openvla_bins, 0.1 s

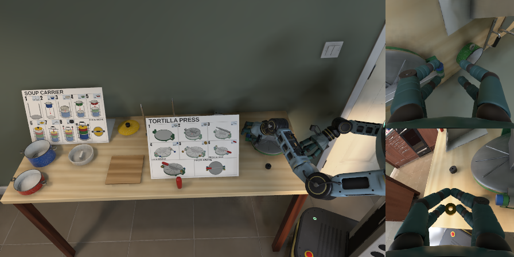R 514 121 1271, -76 61 21, -4 -36 93, 0, tips 19 -5 131, 19 8 131, -19 19 132, -19 -16 132. L 278 23 1338, -38 15 91, -81 -53 -25, 34, tips 18 25 131, 19 -25 131, -19 -25 131, -19 25 131. Base. Camera 1080, -4 -70 -71

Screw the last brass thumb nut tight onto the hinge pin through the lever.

135 112 140 111 141 130 0 128 128 128 128 128 128 128 128 128 128 128 128 129 130 130 128 128 128 76 128 128 128 128 128 128 128 128 128 128 128 128 128 128 128
